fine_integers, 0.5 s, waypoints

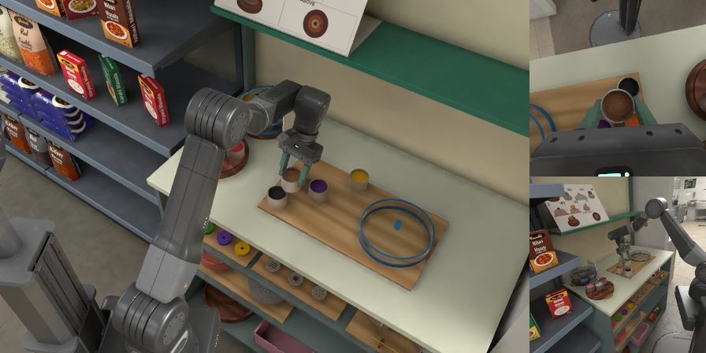R 315 482 119, -18 -29 -94, -83 55 -1, 55. Base. Camera 361 -458 1200, -8 65 -75, 99 12 0
31455,48211,11874,13335,-24929,2453,5521,0,0,0

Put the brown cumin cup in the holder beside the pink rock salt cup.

15286,57071,11847,8213,-26822,1404,5021,-13,1,0
